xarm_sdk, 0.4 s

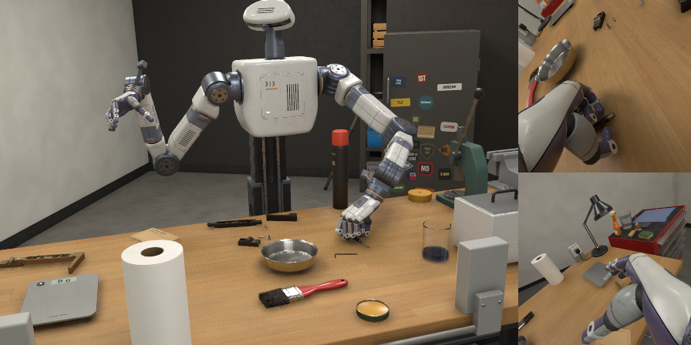R 279 -527 355, 78 31 -54, 41 -91 8, 96, tips 15 -12 123, 21 106 124, 4 106 125, -13 107 122, -28 104 102. L 598 63 -3, 0 0 -100, -9 100 0, 13, tips 17 -27 107, 17 -67 108, 6 -43 75, -10 -40 66, -22 -39 59. Base. Camera 1921 -543 619, -93 23 -27, 25 97 -4
right.set_servo_cartesian([279.2, -527.2, 355.1, 172.0, -57.0, 31.3])
right.set_gripper_position(850)
right.move_thumb(14.9, -12.0, 123.1)
right.move_index(21.1, 105.6, 124.2)
right.move_middle(3.9, 106.3, 125.3)
right.move_ring(-12.6, 106.7, 121.6)
right.move_little(-28.1, 104.4, 102.2)
left.set_servo_cartesian([597.8, 62.6, -3.5, -179.8, 0.2, -174.9])
left.set_gripper_position(112)
left.move_thumb(17.1, -27.4, 106.8)
left.move_index(17.2, -66.6, 108.0)
left.move_middle(6.2, -43.4, 74.7)
left.move_ring(-9.6, -40.2, 66.4)
left.move_little(-21.6, -38.7, 59.4)
base.move(0.0, 0.0, 0.0)

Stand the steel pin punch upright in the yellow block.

right.set_servo_cartesian([279.5, -527.2, 355.1, 172.0, -57.0, 31.3])
left.set_servo_cartesian([597.8, 62.5, -3.8, -179.9, 0.2, -174.9])
left.set_gripper_position(33)
left.move_thumb(18.1, -32.4, 106.7)
left.move_index(18.6, -59.1, 108.0)
left.move_middle(6.2, -43.4, 74.9)
left.move_ring(-9.6, -40.2, 66.6)
left.move_little(-21.4, -38.7, 59.3)
base.move(0.0, 0.1, 0.0)
